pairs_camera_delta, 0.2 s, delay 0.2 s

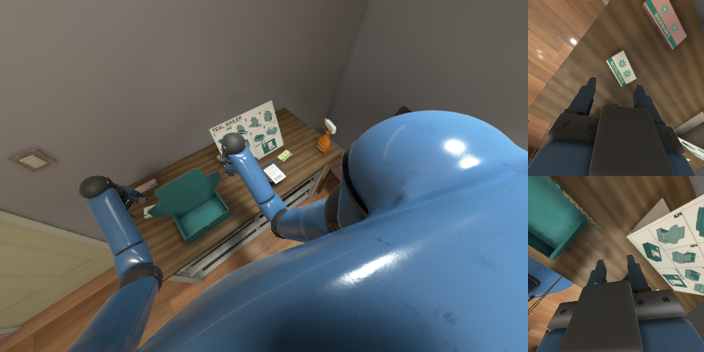R -147 -31 783, -21 33 92, -4 -94 33, 40. L -532 129 739, -10 42 90, 31 -85 43, 69. Base. Camera 821, 0 -54 -84

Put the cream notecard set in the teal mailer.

R: position x=+0 y=+0 z=+0 | L: position x=-18 y=+10 z=+26 rotation rx=-1.9 ry=-4.9 rz=-14.7 | base forward=+0 left=+0 turn_left=+0.0
